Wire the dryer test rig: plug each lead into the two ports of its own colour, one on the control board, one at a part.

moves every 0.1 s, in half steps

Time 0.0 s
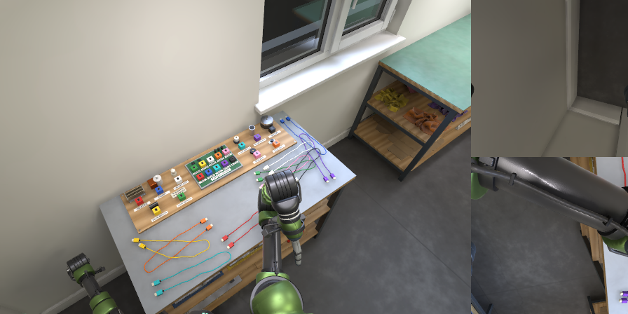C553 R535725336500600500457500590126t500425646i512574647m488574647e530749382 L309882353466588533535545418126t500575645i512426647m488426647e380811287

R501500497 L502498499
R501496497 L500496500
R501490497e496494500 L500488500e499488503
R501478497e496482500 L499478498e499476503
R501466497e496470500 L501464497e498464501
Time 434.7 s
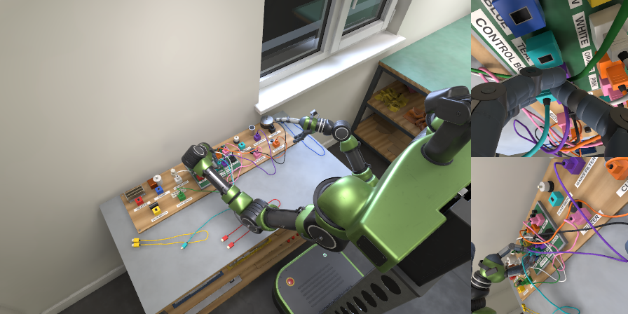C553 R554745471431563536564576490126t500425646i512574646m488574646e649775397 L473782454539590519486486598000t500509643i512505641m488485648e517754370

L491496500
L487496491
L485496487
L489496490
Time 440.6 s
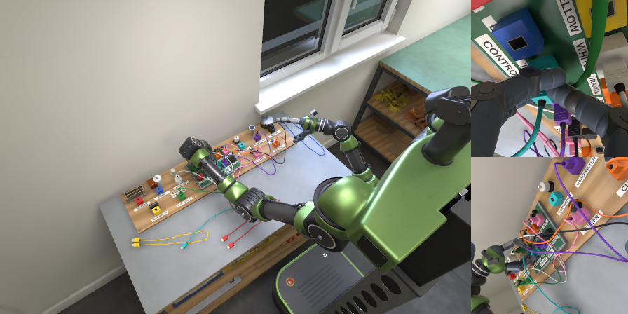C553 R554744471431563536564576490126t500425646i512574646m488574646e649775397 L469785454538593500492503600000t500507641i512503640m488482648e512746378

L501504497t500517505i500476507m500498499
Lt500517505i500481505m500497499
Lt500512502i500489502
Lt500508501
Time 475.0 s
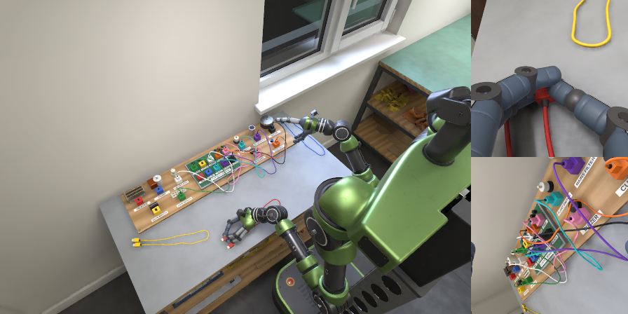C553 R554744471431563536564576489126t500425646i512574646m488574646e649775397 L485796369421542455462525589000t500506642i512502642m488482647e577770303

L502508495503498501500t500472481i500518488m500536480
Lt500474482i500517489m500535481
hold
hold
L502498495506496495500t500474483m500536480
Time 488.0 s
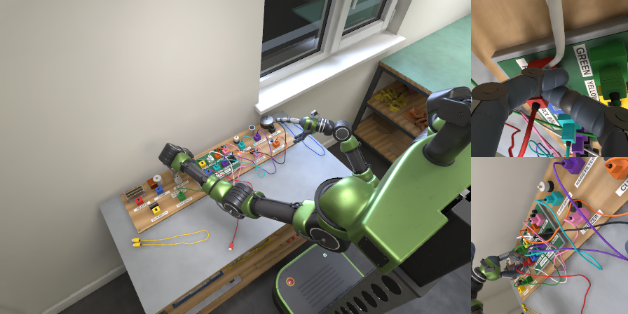C553 R555744471431563536564576489126t500425646i512574646m488574646e649775397 L450785442537592493488512599000t500501639i512506640m488479648e500735377

L512518501482500526500
L512520501482500526500
L512522501484498518500
L507520497495498504500
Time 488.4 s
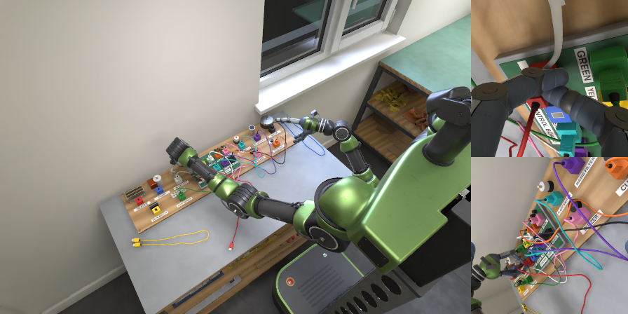C553 R554744471431563536564576489126t500425646i512574646m488574646e649775397 L450786442525596485486519597000t500501639i512506640m488479648e504739378

L502520495506500488500
L499522494512500479500
L498522492516500473500
L498520492514500478500
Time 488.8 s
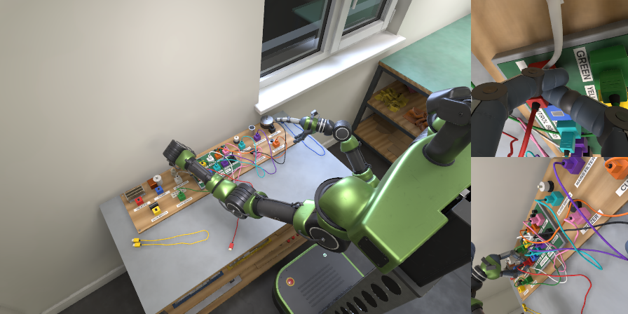C553 R555744471431563536564576489126t500425646i512574646m488574646e649775397 L450786442533594491487514598000t500501639i512506640m488479648e502737377

L502520495506500488500
L505518496494500505500
L508518498483498521500
L511518499482498526500
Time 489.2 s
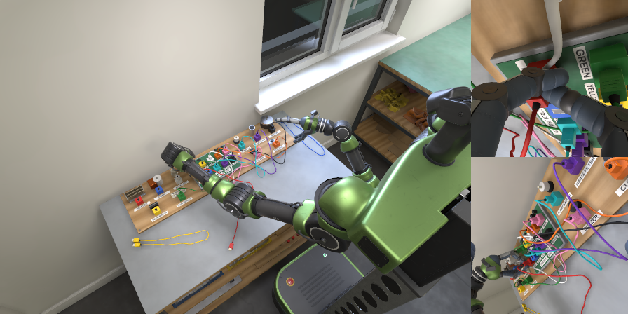C553 R555744471431563536564576489126t500425646i512574646m488574646e649775397 L450786442533594491488514598000t500501639i512506640m488479648e502737377

L511520499483498521500
L508522498493500508500
L505524496503500492500
L502522495507500486500
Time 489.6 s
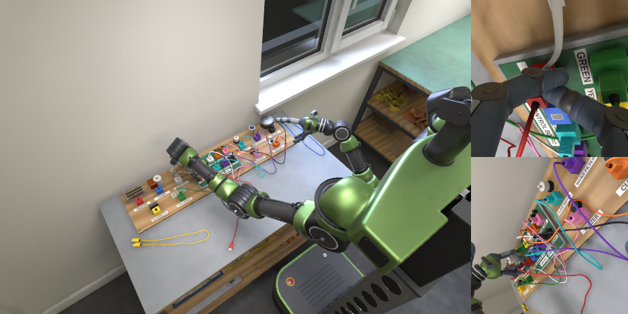C553 R554744471431563536564576489126t500425646i512574646m488574646e649775397 L450786442526596487486518597000t500501639i512506640m488479648e504739378

L502522495505500487500
hold
hold
hold
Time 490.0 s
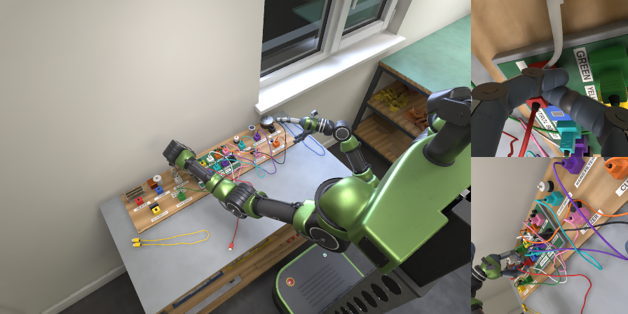C553 R555744471431563536564576489126t500425646i512574646m488574646e649775397 L450786442531594489487516598000t500501639i512506640m488479648e502737378

L505512496
L505504496t500476483i500513491m500537482
L505502496t500484491i500505497m500531487
L502504495t500502501i500488503m500515494
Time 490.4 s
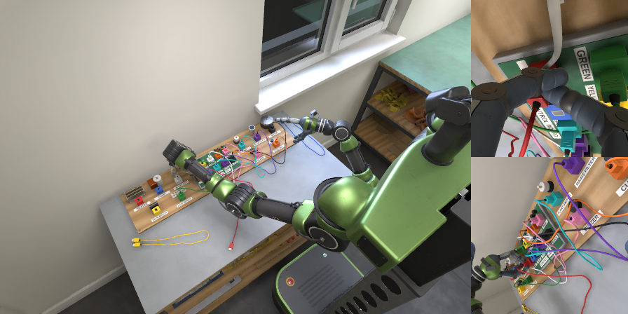C553 R554744471431563536564576489126t500425646i512574646m488574646e649775397 L450786442531594489487516598000t500502640i512505640m488479648e502738377

Lt500516505i500477506m500504498
Lt500519506i500477506m500503498
Lt500521506
L502504499t500516504i500487504
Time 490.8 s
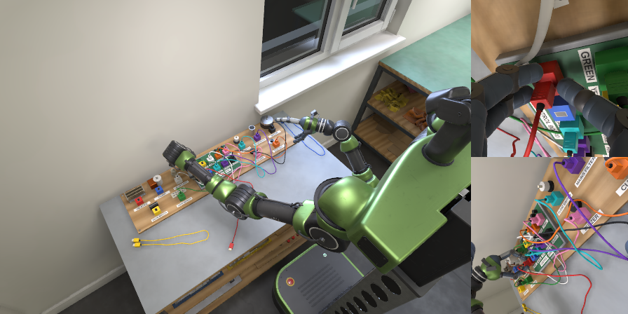C553 R554744471431563536564576489126t500425646i512574646m488574646e649775397 L450786441532594489487516598017t500516645i512484646m488480647e502738377

Lt500513503m500503499
Lt500512502i500498500
hold
Li500501500
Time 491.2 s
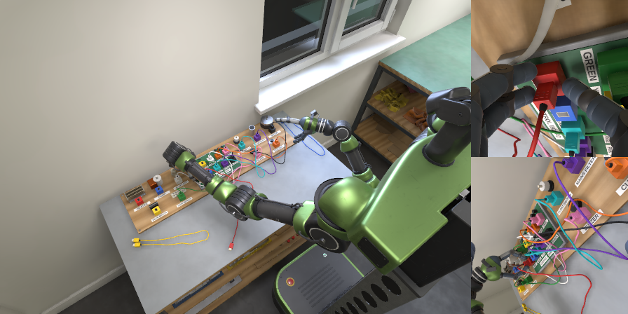C553 R554744471431563536564576489126t500425646i512574646m488574646e649775397 L450786441531594490487515598021t500520645i512481646m488481646e503739376

L502502504m500502499
hold
L503500501t500509502
L503500501
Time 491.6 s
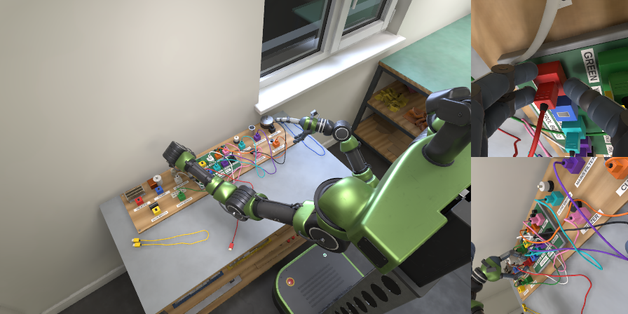C553 R554744471431563536564576489126t500425646i512574646m488574646e649775397 L450786440531594490487515598022t500521646i512482647m488482646e503739376

L504498500m500501500
L506496499t500507501
L505496497t500506501
L505494497t500504500m500499500
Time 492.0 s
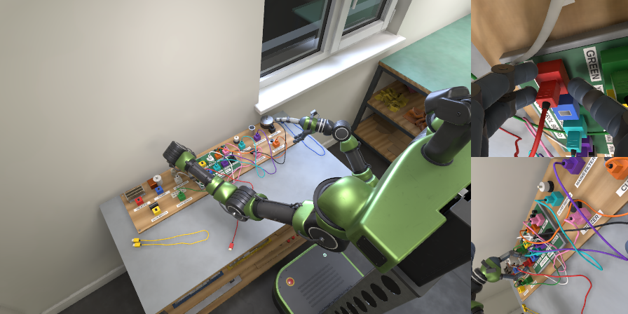C553 R554744471431563536564576489126t500425646i512574646m488574646e649775397 L451786440532594489487516598026t500525647i512482647m488483646e503740376

Lt500502500m500499501
Lt500500499
Lt500498500
Lt500497500
Lt500497500
Lt500496499
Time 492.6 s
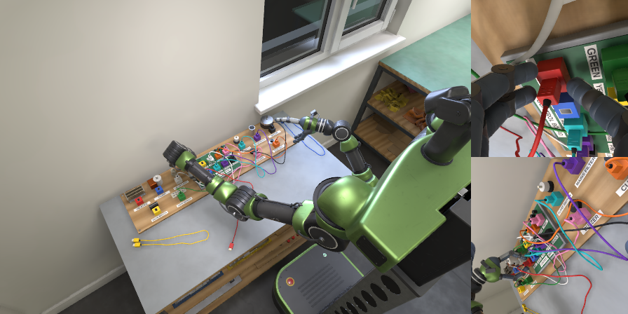C553 R554744471431563536564576489126t500425646i512574646m488574646e649775397 L451785440532594489487516598024t500522646i512482647m488482647e503740376

hold
L502496499t500498499i500498500m500498500
L502488499
L498476501
L495460503
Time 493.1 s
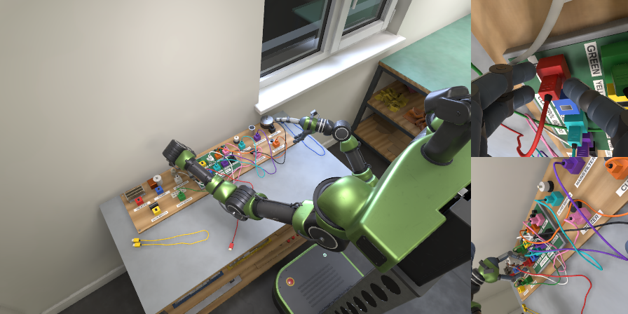C553 R554744471431563536564576489126t500425646i512574646m488574646e649775397 L450783440532594488487516598023t500520645i512480647m488480647e503739376

L492446502499498507500t500501500
L492436502497496517500
L497426488490492531500
L503412465481486544500
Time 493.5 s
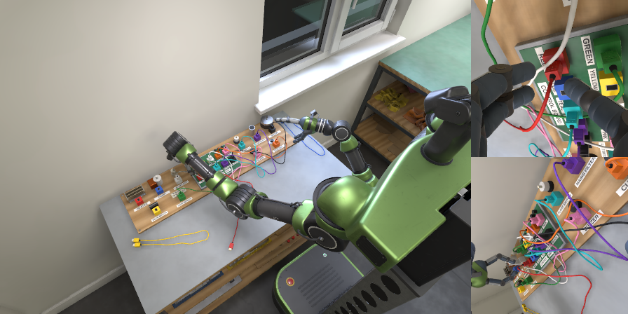C553 R554744471431563536564576489126t500425646i512574646m488574646e649775397 L449773440521597486482518597024t500521645i512480647m488480647e504739377

L518414434473484550500
L533432405467482547500
L547462385466482540500
L556486376469482537500
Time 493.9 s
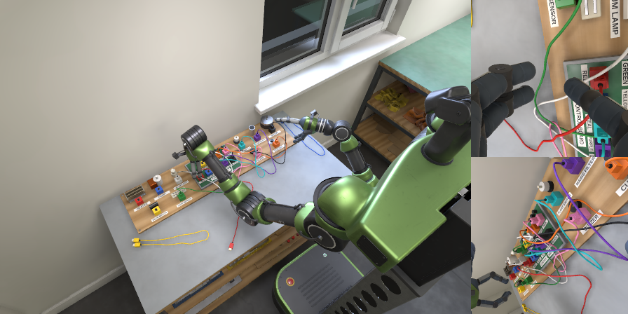C553 R554744471431563536564576489126t500425646i512574646m488574646e649775397 L453762424497596471466527590024t500521645i512480647m488480647e513748375

L565502374470484534500
L570512376472484535500
L573520379474484534500
L574526381474484534500
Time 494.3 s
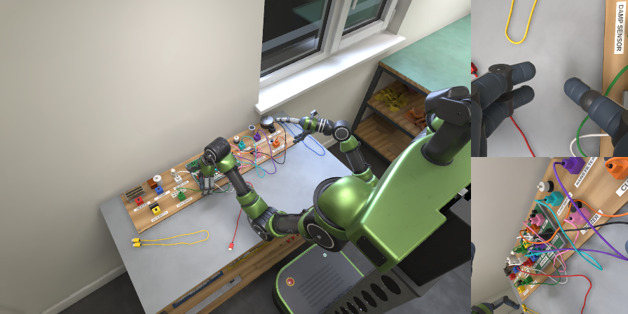C553 R554744471431563536564576489126t500425646i512574646m488574646e649775397 L464764403481588456452531582024t500521645i512480647m488480647e527762366

L575530383472486531500
L576534384470486530500
L574538385469486528500
L575538387470486525500
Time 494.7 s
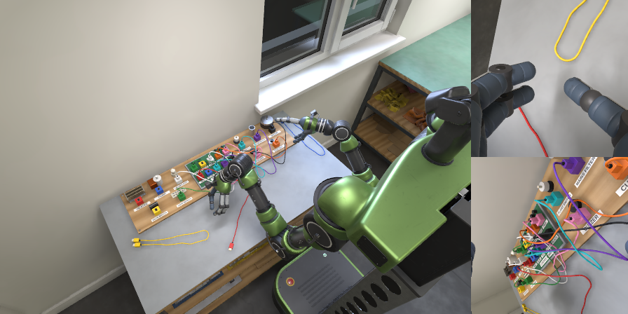C553 R554744471431563536564576489126t500425646i512574646m488574646e649775397 L476770383471575441440534573024t500521645i512480647m488480647e545772351

L575538387471486527500
L574538385470486530500
L565538399469486532500
L548536424472488533500
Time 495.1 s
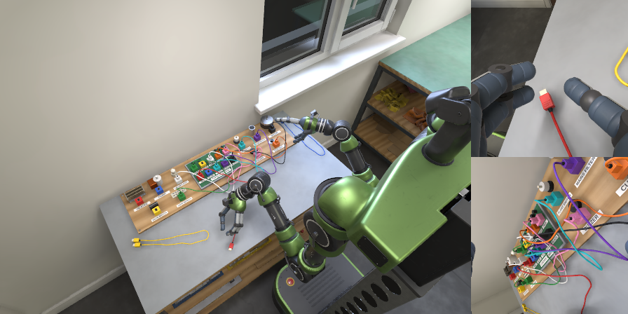C553 R554744471431563536564576489126t500425646i512574646m488574646e649775397 L488776365465559427429534561024t500521645i512480647m488480647e561775332

L531532452475490532500
L517526474480494527500
L508518489485496520500
hold
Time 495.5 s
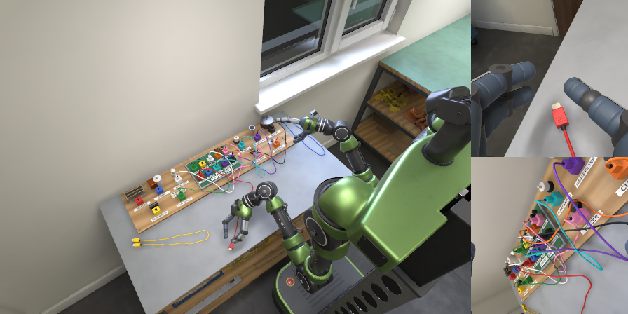C553 R554745471431563536564576489126t500425646i512574646m488574646e649775397 L490780360460544420422529555024t500521645i512480647m488480647e566775323

hold
hold
hold
L502522499
L503546501500502500500
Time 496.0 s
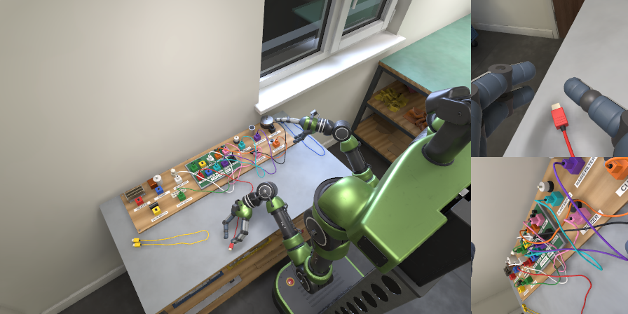C553 R554744471431563536564576489126t500425646i512574646m488574646e649775397 L490781360460543419421529555024t500521645i512480647m488480647e566775323

L503564501
L504566500
L503560501
L502550499
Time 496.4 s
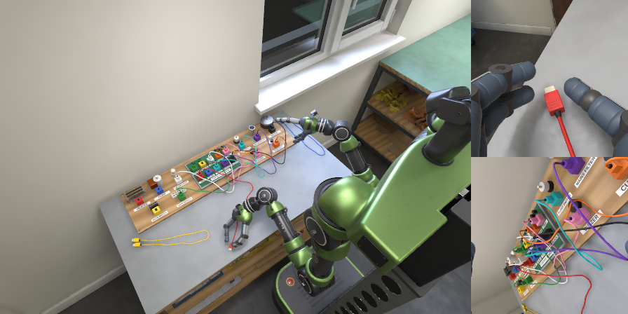C553 R554744471431563536564576489126t500425646i512574646m488574646e649775397 L491791361459543419422529555024t500521645i512480647m488480647e567775320

L502536499
L502524499
L502514499
L502510499
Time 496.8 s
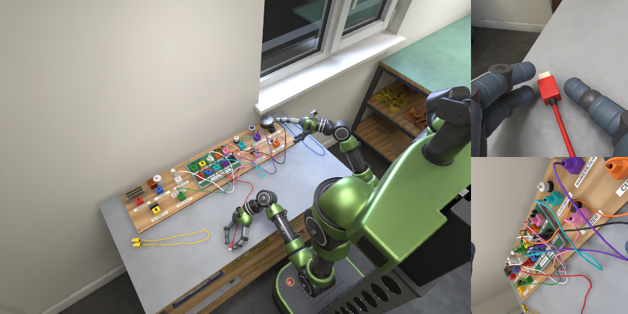C553 R554744471431563536564576489126t500425646i512574646m488574646e649775397 L491797361459543419422529555024t500521645i512480647m488480647e567775320

hold
hold
Lt500497501i500505500m500505500
Lt500496501m500506500
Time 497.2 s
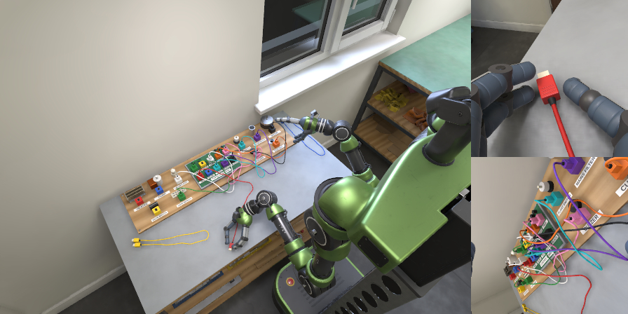C553 R554744471431563536564576489126t500425646i512574646m488574646e649775397 L491797361459543420421528555023t500520645i512480647m488480647e567775320

Li500505500m500506500
Lt500495500i500505500m500506500
Lt500494500i500505500m500506500
L501502497501500497500t500494500i500505500m500507500
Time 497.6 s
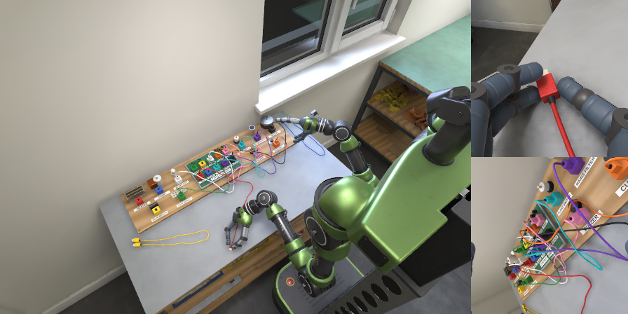C553 R554744471431563536564576489126t500425646i512574646m488574646e649775397 L491797361459543420422529555012t500515646i512487647m488485648e567775320

Lt500499500i500506500m500502499
Li500506500
L500504496t500501499i500506500
Lt500490496i500505497m500509497
